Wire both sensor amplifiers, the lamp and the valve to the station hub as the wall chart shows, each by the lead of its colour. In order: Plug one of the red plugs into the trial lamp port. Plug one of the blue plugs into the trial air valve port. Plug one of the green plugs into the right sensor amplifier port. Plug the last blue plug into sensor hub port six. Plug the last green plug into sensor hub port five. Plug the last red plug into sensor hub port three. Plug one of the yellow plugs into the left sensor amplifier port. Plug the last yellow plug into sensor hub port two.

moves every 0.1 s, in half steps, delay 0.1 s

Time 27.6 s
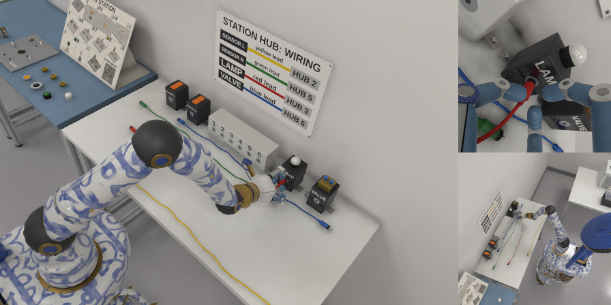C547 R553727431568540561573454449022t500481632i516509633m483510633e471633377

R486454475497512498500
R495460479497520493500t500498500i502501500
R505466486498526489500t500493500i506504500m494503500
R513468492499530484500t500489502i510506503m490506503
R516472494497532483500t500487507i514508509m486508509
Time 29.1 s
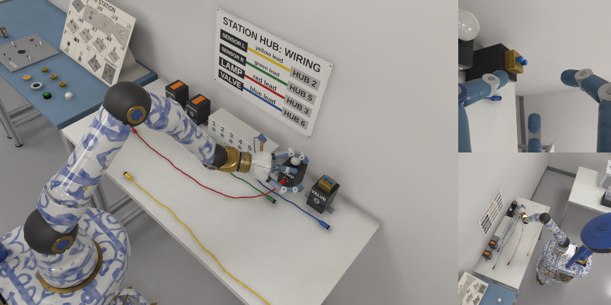C547 R561703419598520495510431428070t500457645i538522646m462521646e453628399

R512496467495526524500
R511498464496526527500
R511500464497524528500
R513504465501522530500
R516510467503518530500
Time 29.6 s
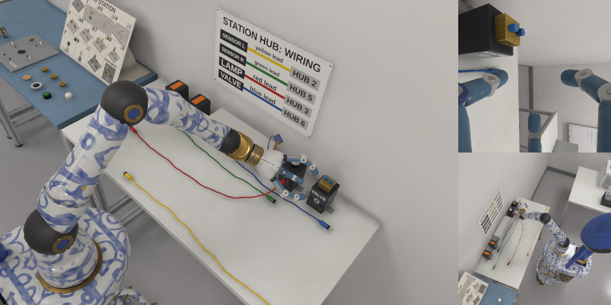C547 R564703410588539473509430429071t500456646i538522646m462521646e452627399

R524522473505510528500
R533534477506502529500
R542546483508492530500
R548554488511486530500
R549556490510484527500
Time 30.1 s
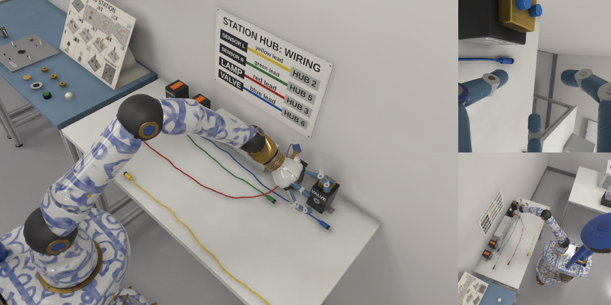C547 R571712404573562472524438425071t500456647i538522646m462521646e461630392

R547556492510484524500
R539552493508486520500
R531544495505490513500
R520532497503492507500
R510520500
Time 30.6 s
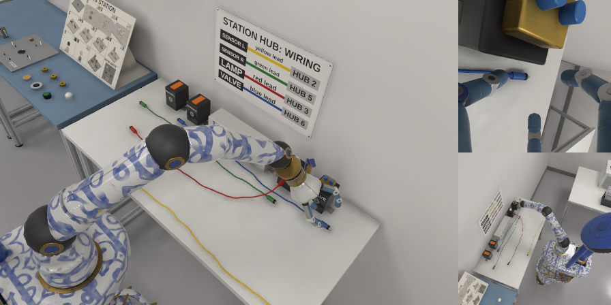C547 R582726403563576484543449425071t500456647i538522646m462521646e476641382

R506508499
hold
hold
hold
R500502500
hold
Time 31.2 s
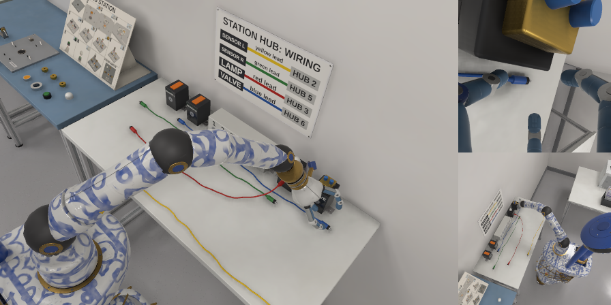C547 R583728403563576485544449426071t500456647i538522646m462521646e477643381

R502506501
R503508502
R503510502
R503508502500502500500
R505508503
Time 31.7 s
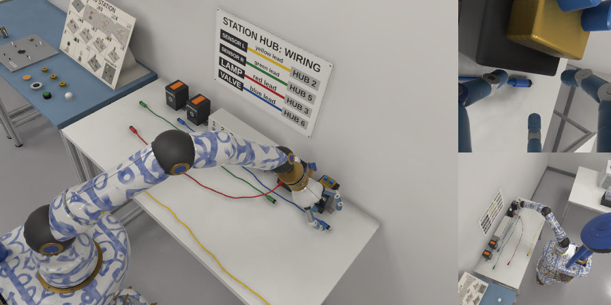C547 R583730403563576485544449426071t500456647i538522646m462521646e478645382

R505510503
R503512502
R502510501
R500510500
R500510500
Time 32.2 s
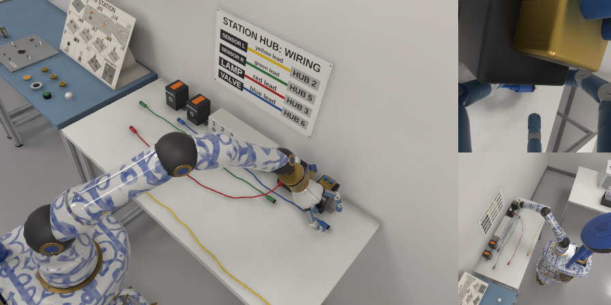C547 R584733404563576484543449425071t500456647i538522646m462521646e480647383

R500508500
R500506500
R500506500
R500508500
R500500500
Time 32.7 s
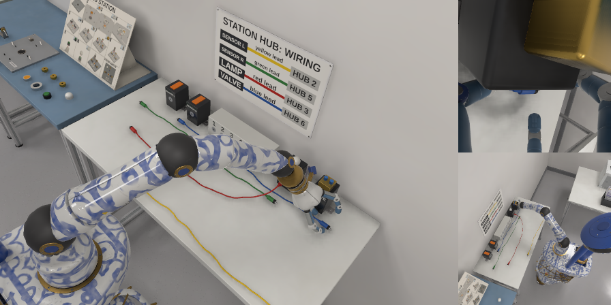C547 R584734404563576484543449425071t500457646i538522646m462521646e480648383

hold
Rt500499500
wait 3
R498500499
R489500492t500500499
R478498482
R467498474
R460500467
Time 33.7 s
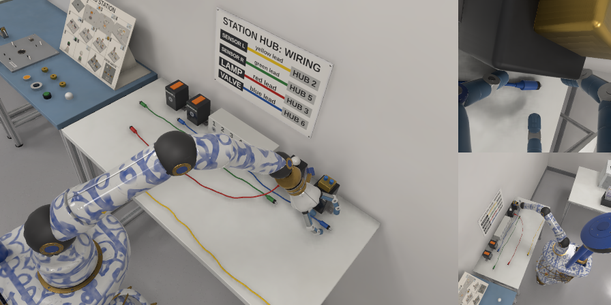C547 R582734402563576485543449426070t500457646i538522646m462521646e479646383

R456500466t500500501
R457498467
R465498470
R475500477
R493500495
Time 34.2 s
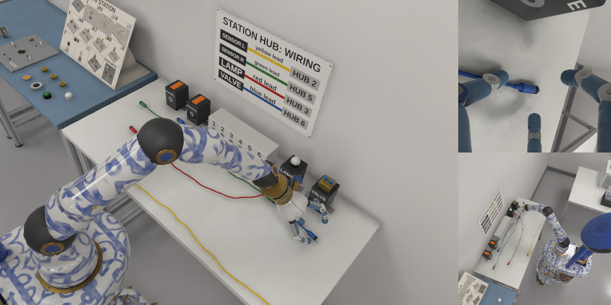C547 R572734394563576485543449425070t500457646i538522646m462521646e472636382

R512496511
R518486513
R511476508t500502497i498499497m502499497
R505470503t500507492i493496490m507496490
R502472504t500510488i490494487m510494487
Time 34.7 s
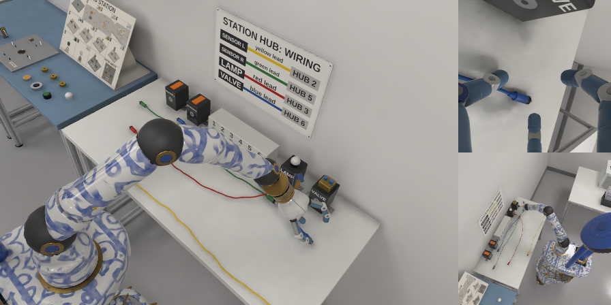C547 R573732394563576484543449425069t500457646i537521646m463521646e472636380

R500482500t500511489i490494489m510495489
Rt500509493i491495494m509495494
Ri492495498m508496498
Ri495497500m504497500
Rt500503500i497498500m503498500
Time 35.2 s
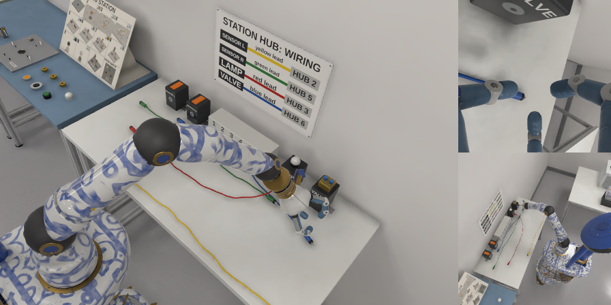C547 R573728395563576484543449425038t500472633i523513632m477513632e471634379

Ri499500500m500500501
Rt500502499i492496497m508495497
Rt500503500i499500500m501499500
R500500500500504500500t500504498i495497497m506497497
R500498500501508498500t500502500i503501501m498502501
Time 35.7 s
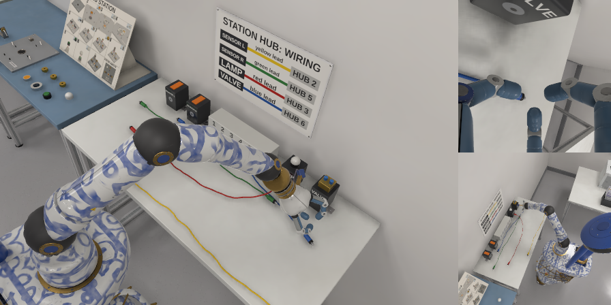C547 R573728395563576484543449425027t500475632i517510631m483510631e471634379

R500498500502516497500
R500498500503522495500t500500501
R500498503503528492500m498501501
R499496502504534491500
R498496503504536491500
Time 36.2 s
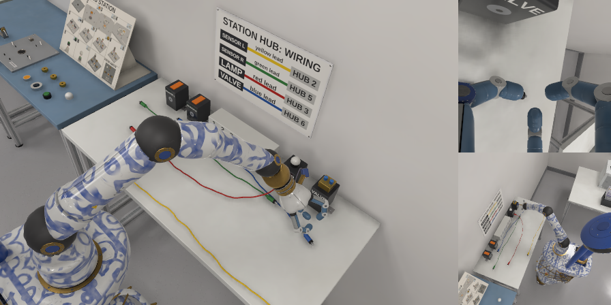C547 R573728394562575476529450418028t500477632i519511632m481511632e471636383

R497498500503536490500e499520539
R497498498503536492500
R495498497503536495500
R493498490505536496500
R487500488507534500500
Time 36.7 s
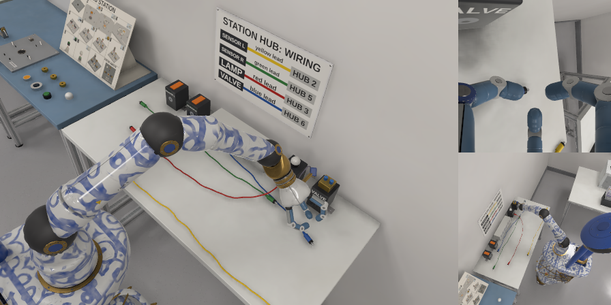C547 R572727394557572459497452412029t500477632i519511632m480512633e472641391

R485500487510534503500
R486502485512534504500
R491506491513534502500
R500508500513534499500
R509516509513530499500
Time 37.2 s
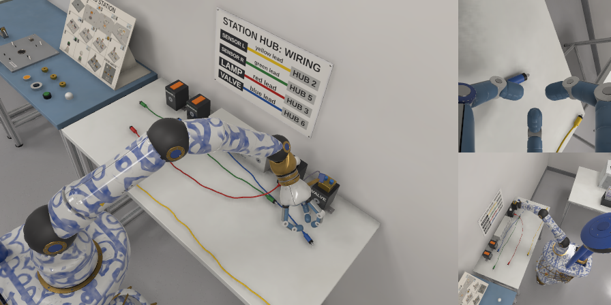C547 R568727390542576451470460413029t500477632i520511632m480512633e475645391

R515522513514526498500
R518526513510520497500
R517524507507514497500
R510522503504508498500
R507516497
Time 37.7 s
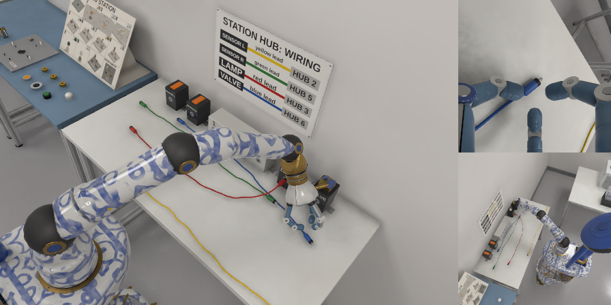C547 R571733393532581450451469418029t500477632i520511632m480512633e481657392

hold
hold
hold
hold
R500500497
R499502494
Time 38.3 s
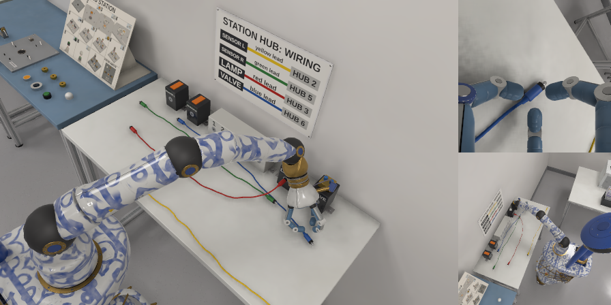C547 R572735393532581451450470419029t500477632i520511632m480512633e482659392

R499504492500502500500
R499504492
R499504492501502498500
R499504492501502498500
R497506490500502500500
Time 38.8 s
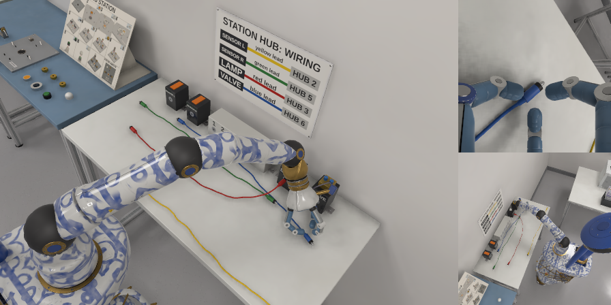C547 R572736391532581450449470419029t500477632i520511632m480512633e482659391

R499506492500502500500
R497506493500502500500
R499508494500502500500
R501510496
R501510498
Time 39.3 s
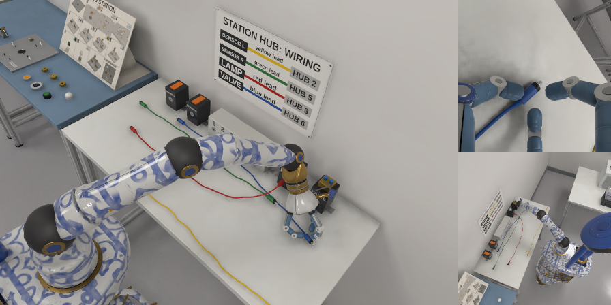C547 R572738389531581450447471420029t500477632i520511632m480512633e482659391

R501506498
R500506500
R500506500
R500506500
R500506500
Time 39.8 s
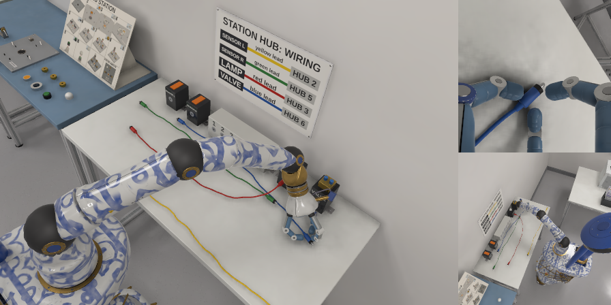C547 R572740389531581450447471420029t500477632i520511632m480512633e483660391

R500508500
R500508500
R500500500
hold
hold
Rt500499501
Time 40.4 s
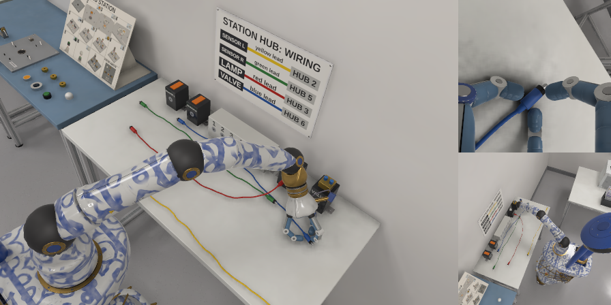C547 R572741389531581450447471420029t500477633i520511632m480512633e483660391

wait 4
Rt500499500
hold
hold
R498502499t500505500i496498500m504497500
R498506499
Rm504497500
R501508498t500504500i496498500m504497500
Rt500503500i496498500m504497500
Rt500503500m504497500
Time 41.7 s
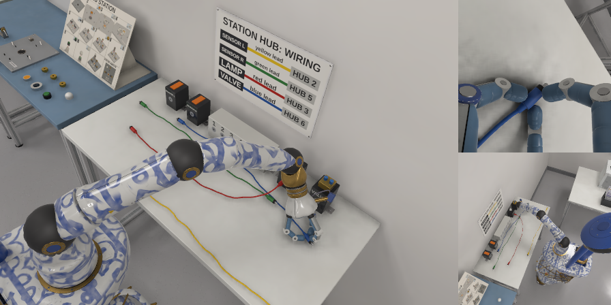C547 R572741389531581450447471420019t500483632i516509632m485509632e483660391

R500506497t500504500i496498500m504497500
Rt500499500i496498500m499500500
Rt500500499i499500500m500499499
Rt500503497i496498497m505496496
R498500499t500504498
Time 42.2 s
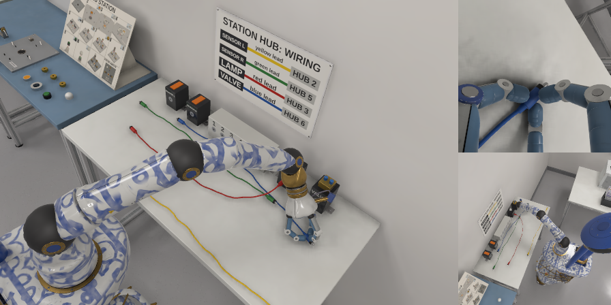C547 R572742389531581450447471420014t500484632i512507632m488508633e483660391

R500490500
R500482500
R500478500t500504498m505495496
R500474500t500505498i498499500m505494496
R501470498t500506497i498498500m506493495
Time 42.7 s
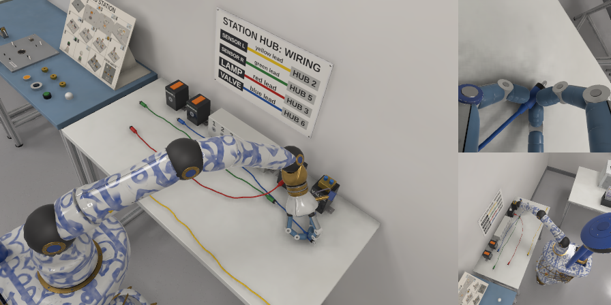C547 R572739389531581450447471420010t500485632i509506630m489508632e483659390

R498478499t500507496m507493494
R498492499i498498499m508492493
hold
Rt500508494i497499498m508490492
hold
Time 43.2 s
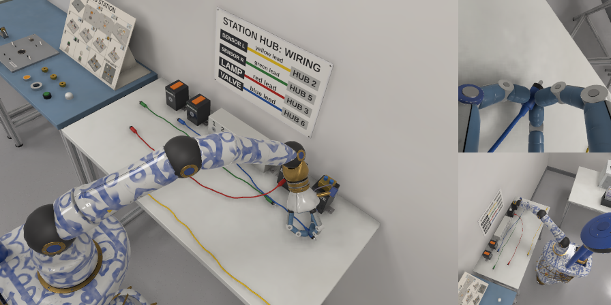C547 R572735389531581450447471420009t500485633i508504630m490508632e482657390

R500498500t500509494i495498498m509489491
R498494499498500499500t500510493m510488490
R495486494495498497500
R486476482492496494500t500511492i495497497m511487488
R474466467489494495500m512487487
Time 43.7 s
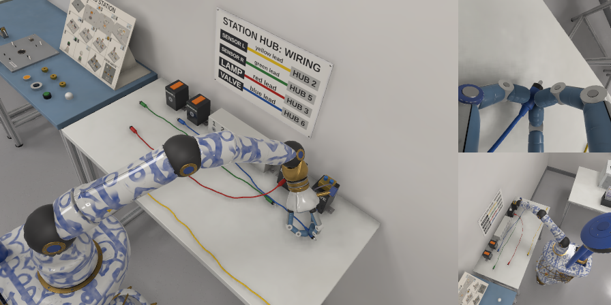C547 R571734388532580449447470421008t500485633i507504630m490508633e481655390

R463458449487490493500t500512491i494496496m513486486
R452454436489488492500
R445450426490488493500t500513490i494496497m514485485
R443450422492488494500t500514489i493496496m514484484
R442452419491488496500m515484483
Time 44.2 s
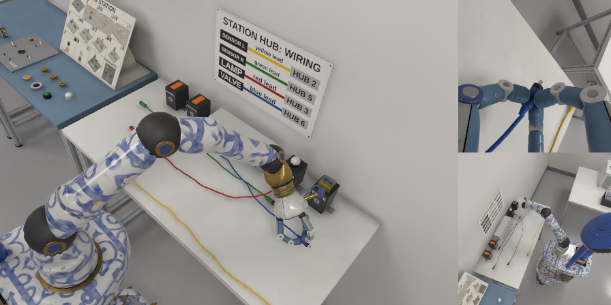C547 R561723374542572445452466419008t500485633i507504629m490508633e469635386

R442452419491486496500t500515488e431432473
R442452419492486494500i492495496m516483482
R441452421492488494500t500516487m517483481
R442452419492488494500t500515488i494496497m515483482
R444452420492486494500t500516487i493496497m516483481
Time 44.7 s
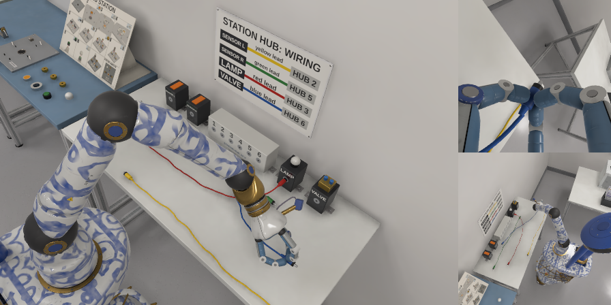C547 R546710353554565446461463416008t500485633i507504629m490508633e451617378

R445454426492486494500t500515488i496497499m514483483
R450458435493486493500i496498499
R469468458491484491500
R489480487491480489500m514483482
R514492525488476486500
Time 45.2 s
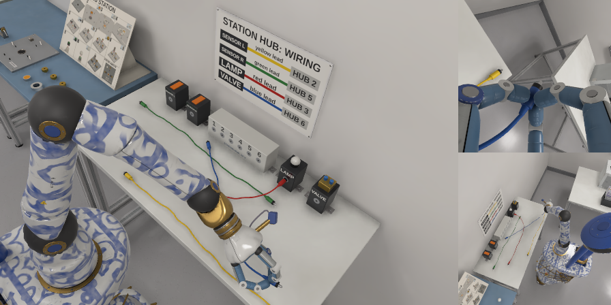C547 R534698336565558451471459413008t500485633i507504630m489508633e433608367

R533502553489474485500t500515487i497498500
R545510574491470481500
R550512582492468480500t500517485i495497498m516482479
R550514582492468480500t500518484i493496497m518481477
R547514578492468480500t500520482i491494495m520480474
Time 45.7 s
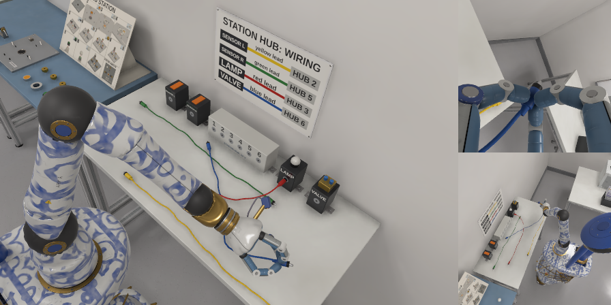C547 R543699349583543465486455412008t500485633i507504630m489508633e438610370

R542516569496468485500
R533516560499466492500t499518484i492495496
R524518549500464497500t499518483
R516522536501464506500
R509526529502464511500
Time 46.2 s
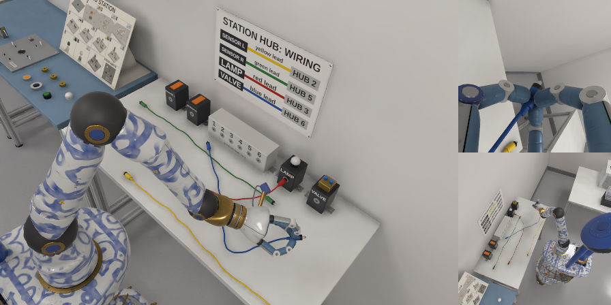C547 R553703367594533489506453412008t500485633i507504630m489508633e448615372

R504526525500464514500
R504526525498464516500i493495497
R509526529497464515500
R516530536498464513500
R523536546496464512500t499519483i494496498m519480474
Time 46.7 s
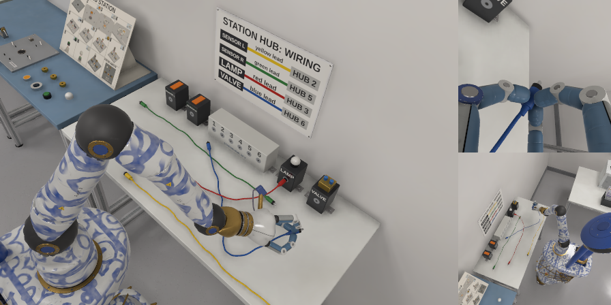C547 R554710376588544518539455420008t500485633i507504630m489507633e452616365

R534538556496464509500
R541540563496464509500
R543542567497462508500
R544542569497464508500
R544540566497468505500t499519482i495496499m519479473
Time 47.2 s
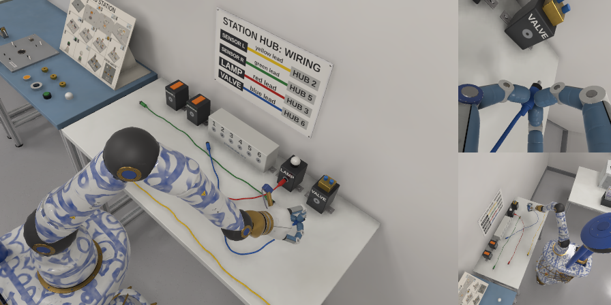C547 R562721392574552543566457439008t500485633i507504630m489507633e465625359

R541536559497472505500
R534530549498480503500
R529524535499488502500
R519514526t499519482i496497500
R512508514t499518483i498498501m518480476
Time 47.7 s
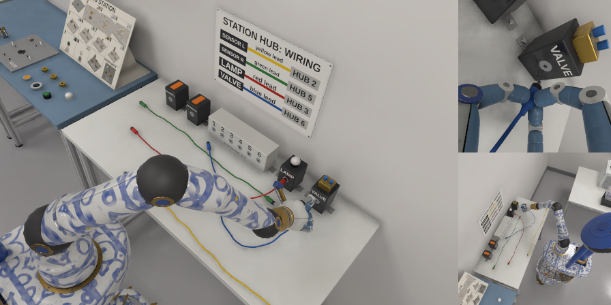C547 R571730407560557556580459456008t500485633i507504630m489507633e477638357

Rt499515487i500499501m514483482
Rt499515487
Rt499515486m515483480
R500500500t499516485
hold
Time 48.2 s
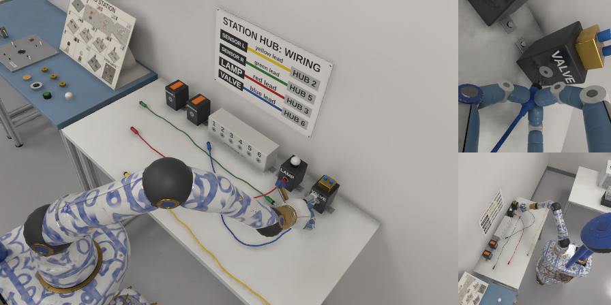C547 R573731409560557556580459456008t500485633i508504631m489508633e478640357

hold
hold
R502498501
R502498504500502500500
R504498508500504500500
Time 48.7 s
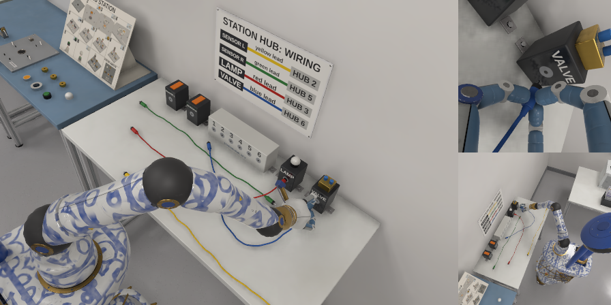C547 R573731409560557556580459456009t500485632i509505632m489508633e478640358

R506498509500506500500
R507498507499506502500
R507498507
R506498509500504500500
R507500510500504500500
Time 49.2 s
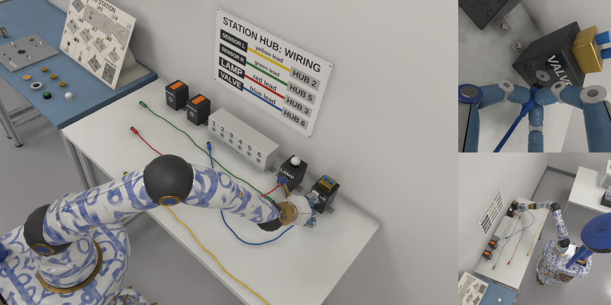C547 R574731411562557554578459453009t500485632i509505632m489508633e479640359

R507500510501502498500
R507500507502502497500
R505500506506500495500
R506498509509500491500i497498500m516482480
R506498509510500490500t499517485i495497498m518481477
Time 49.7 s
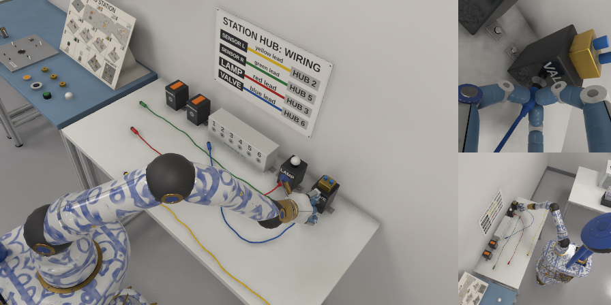C547 R576731413564555553576459450009t500485632i509505632m489508632e479641361

R506498509509500491500t499518485i492495495m519480476
R505498506t499518485i491495494
Rt499518485
Rt499518485
hold
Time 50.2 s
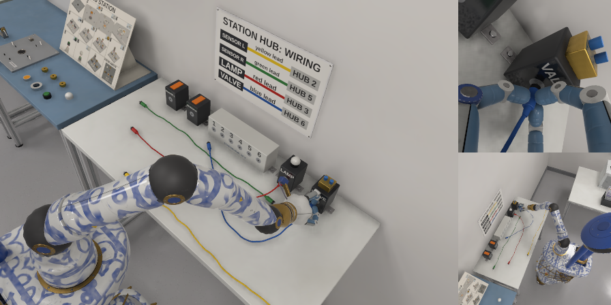C547 R577731413567549556574458448009t500486631i508505632m489508632e480642362

hold
R504498505502498497500
R505500506503496492500
R505500506504496491500
R506500509506496492500
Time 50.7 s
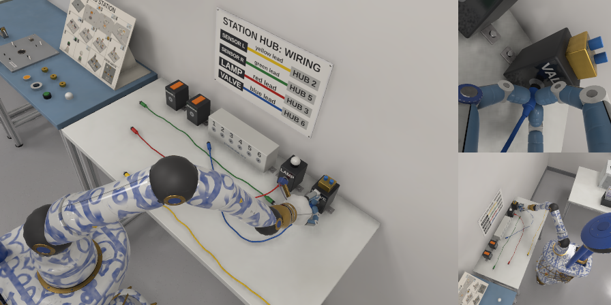C547 R577731413567547557574457449009t500486631i508505632m489508632e481643362

R509500511505496493500
R512498514
R511498515
R511498515t499518485i492495495m519480476
hold
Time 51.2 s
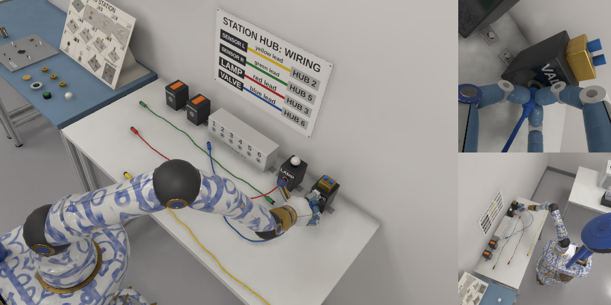C547 R578731414568543560573455450009t500485631i508505632m489508632e482645362

hold
hold
hold
Rt499518486i493496496m519480476
hold
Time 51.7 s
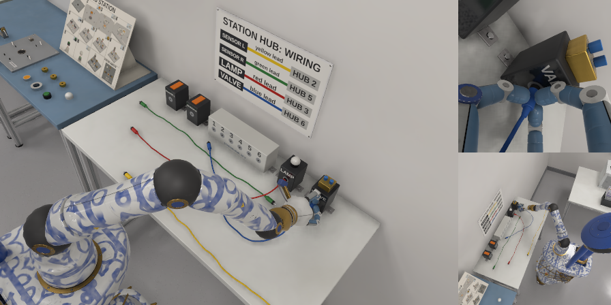C547 R578731414568543560573455449009t500485631i508504632m489507632e482645362

hold
R504498508
R501498506
R499498502
R496498499t499514490i495497497m517485482
R496498499t500505497i498499499m506494495
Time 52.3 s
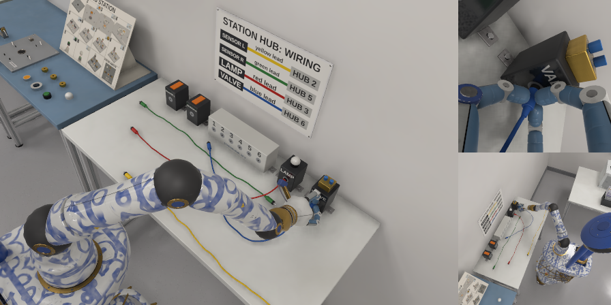C547 R578731414568543560573455449009t500485632i508504632m489507632e482645362

R496498499t500499500i501500500m499500500
Rt500498500i501501500
Rt500498500i503501500m498501500
Rt500497499i503502500m498501499
Rt500497499i504502500m497501499
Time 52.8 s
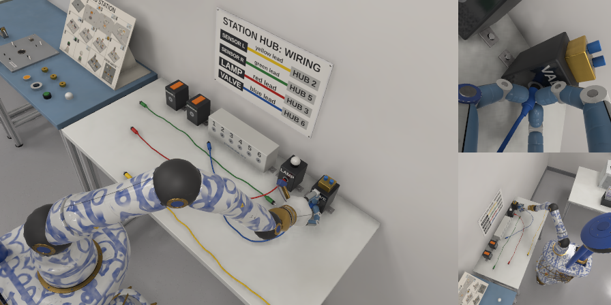C547 R577731414568543560573455449012t500483632i509505632m488509633e482645361

hold
Rt500499500
Rt500501501i504502501
hold
Ri503502500
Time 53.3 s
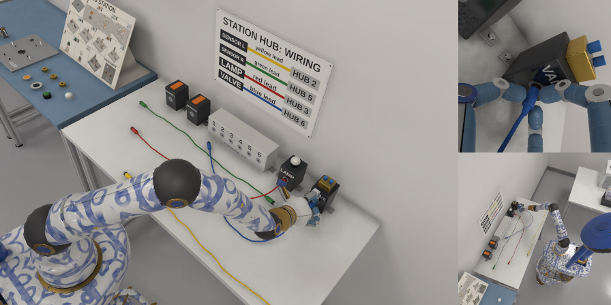C547 R577731414568543560573455449018t500481631i513507632m485510632e482645361

Rm499499501
hold
hold
R500498497
R499494494
R494482488499500502500
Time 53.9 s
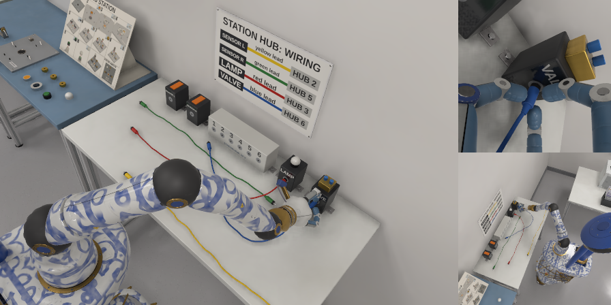C547 R577731414568543560573455449020t500482632i516509632m484509633e482645361

R484470484t500497501i503502501m498502500
R472462485498498503500t500495501i504502501m497502500
R460462491498494503500t500496500
R447468509498488503500i502501500m498501500
R436478528498482503500
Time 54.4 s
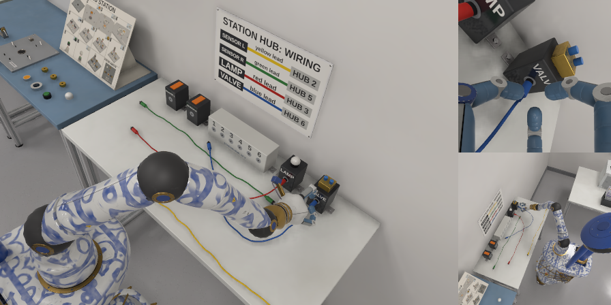C547 R570723411565545561575455452028t500478633i519511633m481511633e476637359

R425490550498476503500
R419498565499472502500
R418502574499470502500
R417506576499468502500
R417504576499468502500
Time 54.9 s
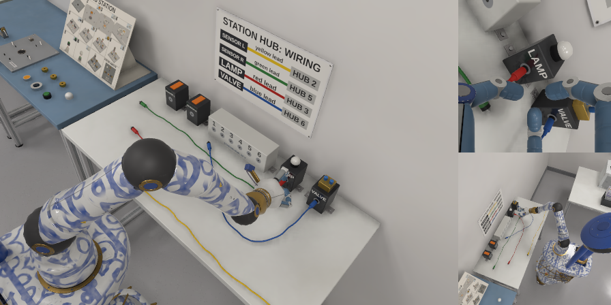C547 R550721426550547573585456471029t500478632i520511633m481511633e470630360

R415504574499468502500
R413504573496468502500
R414504572496470502500
R412502568496470502500
R410502564496470502500
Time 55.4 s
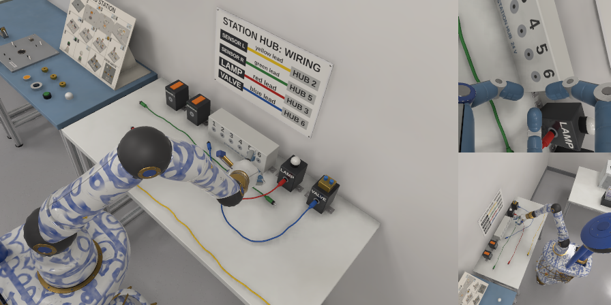C547 R527723445528549582590456496029t500477632i520511633m481511633e468628365

R405500560496470502500
R404500555496470502500
R403500553494470501500
R403500553494470501500
R403500553494470501500
